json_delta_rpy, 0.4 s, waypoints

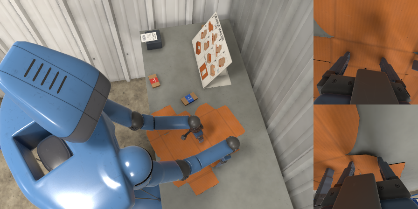R 515 -265 803, -27 12 -95, -26 -96 -5, 71. L 535 -80 797, 16 -2 -99, -16 -99 -1, 92. Base. Camera 31 -507 2404, 24 41 -88, 79 -60 -6

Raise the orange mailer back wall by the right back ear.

{"right": {"position": {"x": -5.1, "y": 6.9, "z": 9.2}, "rotation": {"roll": 8.0, "pitch": -1.4, "yaw": 11.9}, "grip": 0.74}, "left": {"position": {"x": -3.1, "y": -1.5, "z": -11.0}, "rotation": {"roll": 1.2, "pitch": 0.1, "yaw": 0.1}, "grip": 1.00}, "base": {"forward": 0.0, "left": -0.1, "turn_left": 0.0}}
